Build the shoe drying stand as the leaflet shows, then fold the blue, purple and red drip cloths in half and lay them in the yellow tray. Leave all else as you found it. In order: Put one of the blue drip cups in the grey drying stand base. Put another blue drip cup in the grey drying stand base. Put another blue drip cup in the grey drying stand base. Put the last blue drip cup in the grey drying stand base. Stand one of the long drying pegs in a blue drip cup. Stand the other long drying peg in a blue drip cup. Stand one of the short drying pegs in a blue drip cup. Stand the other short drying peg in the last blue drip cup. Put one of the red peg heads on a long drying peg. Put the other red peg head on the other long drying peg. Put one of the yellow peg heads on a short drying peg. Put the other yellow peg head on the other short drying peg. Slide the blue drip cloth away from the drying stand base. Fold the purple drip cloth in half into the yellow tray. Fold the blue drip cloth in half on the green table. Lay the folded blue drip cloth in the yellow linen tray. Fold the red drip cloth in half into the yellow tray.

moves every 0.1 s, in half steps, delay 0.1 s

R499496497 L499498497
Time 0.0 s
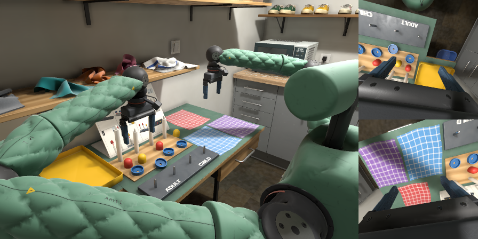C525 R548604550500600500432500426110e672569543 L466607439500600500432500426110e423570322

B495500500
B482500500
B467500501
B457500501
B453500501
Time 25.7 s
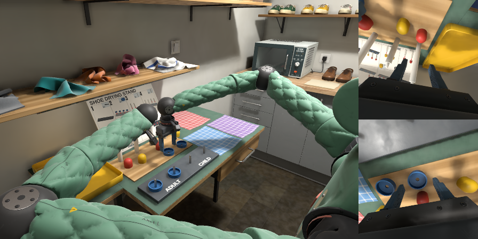C525 R489654497500600500432500426073e610572525 L446629467453577544432500426056e439581321

hold
hold
hold
R503508499
R503518499
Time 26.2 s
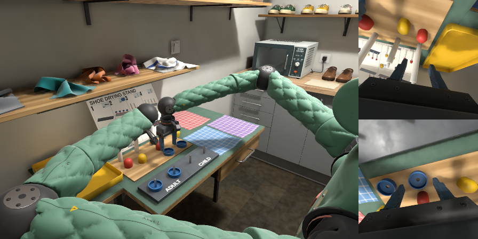C525 R489653497500600500432500426073e610572525 L447628468453577544432500426056e439581322

R502524501
R502524501
R502522501
R503520499499498502500
R501510498
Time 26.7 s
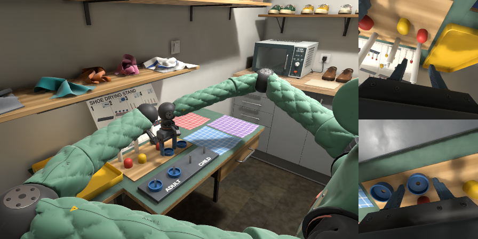C525 R489660498500600500432500426073e610576525 L447629468453577544432500426056e439581322

R503502499
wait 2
R501496498500502500495
hold
R502498501500500500500
R502498501500498500495
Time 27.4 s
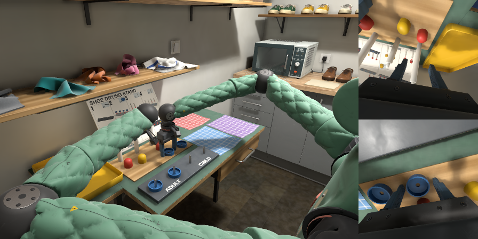C525 R489661497500600500432500426069e610577526 L447628468453577544432500426056e439581322

hold
R501496498500500500495
hold
R503496499500500500495
hold
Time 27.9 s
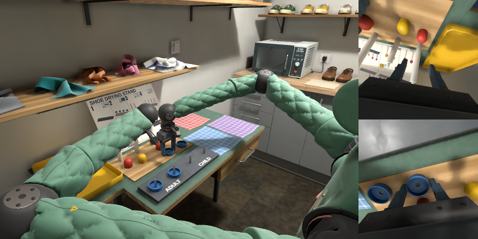C525 R489662498500600500433500426059e609577526 L447628468453577544432500426056e439581322

R503498499500500500495
hold
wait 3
R504488498e489498496
R505478496
R509464493
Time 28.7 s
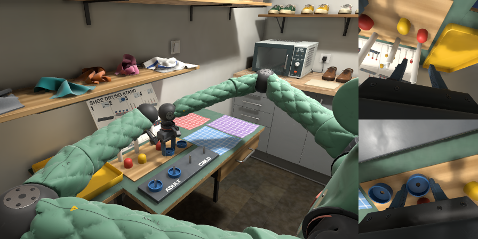C525 R489660497500600500433500426055e610576526 L447629468453577544432500426056e439581322

R514456488
R526452476
R539454465
R545458459
R546468457e518484501
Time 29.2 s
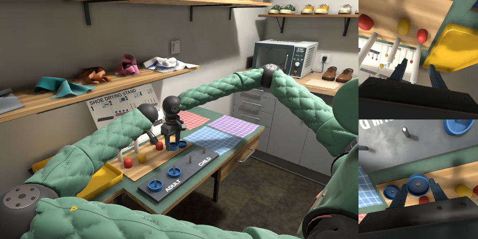C525 R496649491500600500433500426055e615570526 L447628468453577544432500426056e439581322

R548480454e518486501
R552486452e517496503
R550494455e516502505
R544496461e512500503
R536502466
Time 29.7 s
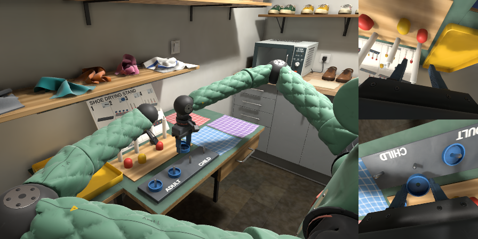C525 R509646479500600500433500426055e623565526 L447628468453577544432500426056e439581322

R532504470
R525502477
R518502485
hold
R504498498
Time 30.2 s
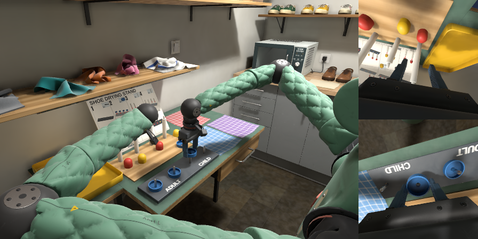C525 R515647473500600500433500426055e626565527 L447628468453577544432500426056e439581322

hold
hold
R501502498
R501506498
R500514500
R502520501
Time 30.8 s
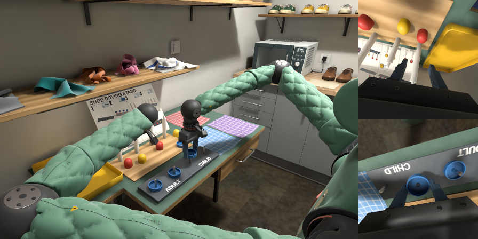C525 R515648473500600500433500426055e626566527 L447628468453577544432500426056e439581322

R503524499
R501528498e485516503
R501530498e483516502
R501528498
R501520498
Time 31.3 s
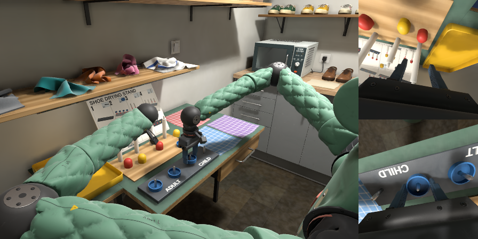C525 R515655473500600500433500426055e624568528 L447628468453576544432500426056e439581322

R501510498
R501504498
R503502499
hold
R501500498
R501500498
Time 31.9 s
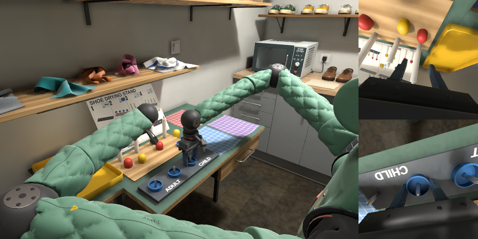C525 R515659473500600500433500426055e624570528 L447628468453577544432500426056e439581322

hold
R501500498500500500518
hold
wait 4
R503492499
R502484501
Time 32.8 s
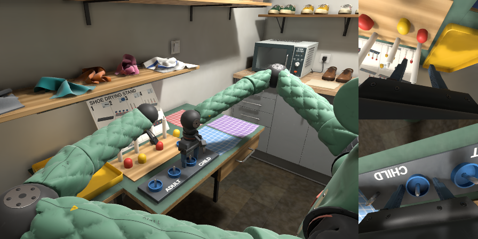C525 R515659473500600500433500426073e623571528 L447628468453577544432500426056e439581322

R500470500
R499460502
R497456517
R492460533e505492499
R489468549e507494500
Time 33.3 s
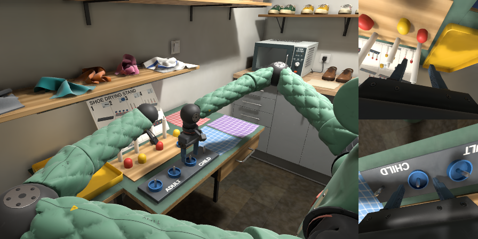C525 R515652475500600500433500426073e626568528 L447628468453576544432500426056e439581322

R486474564
R488488567
R490502568
R491508571
R491508571
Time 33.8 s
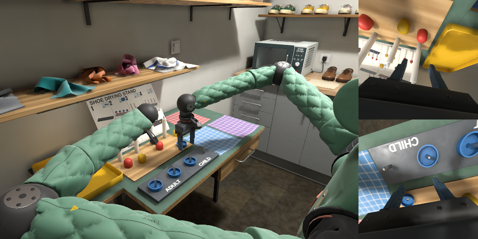C525 R511648491500600499433500426073e630568529 L447628468453577544432500426056e439581322

R492508572e497518505
R492508569e494516503
R489514558e485520503
R489524547
R490528533
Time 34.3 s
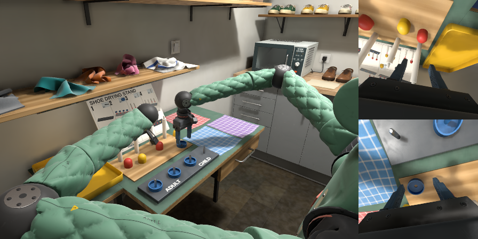C525 R508651511500600499433500426073e631572530 L447628468453577544432500426056e439581322

R490530524
R493530512
R499526502
R502520497
R501510498
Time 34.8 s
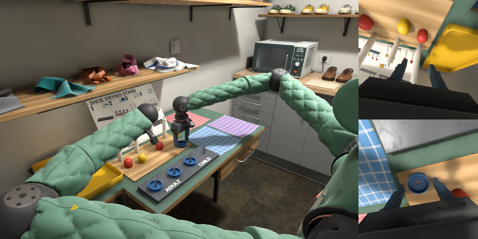C525 R506660517500600500433500426073e629577531 L447629468453577544432500426056e439581322

R501502498
R501498498
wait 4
R499496497
hold
hold
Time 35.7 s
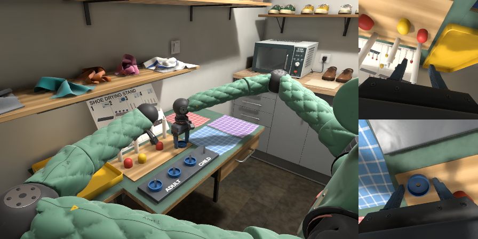C525 R506662516500600500433500426073e629578531 L447628468453577544432500426056e439581322

hold
R501498498500500500495
hold
R501496498500500500495
hold
R503496499502500501495
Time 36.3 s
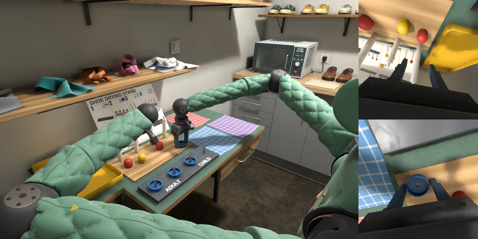C525 R506662516500600500433500426063e628578531 L447628468453577544432500426056e439581322

hold
R501498498500500500495
hold
R501498498500500500495
L501498498
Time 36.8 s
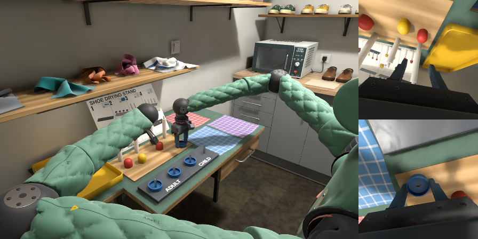C525 R506661516500600500433500426055e629578531 L447628468453577544432500426056e439581322

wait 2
R502488497
R507476492
R518462485e504486498
R530454476e515480497
R541450466e523484500
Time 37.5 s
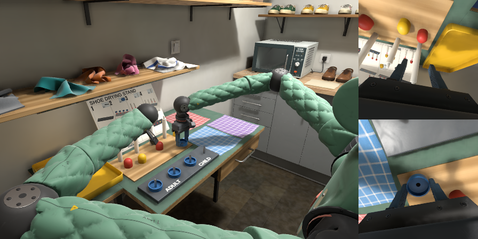C525 R507657515500600500433500426055e631576531 L447629468453577544432500426056e439581322

R548452458e530486501
R551462456e530490501
R557474455e534494501
R557482455e531498502
R559488456e533500503
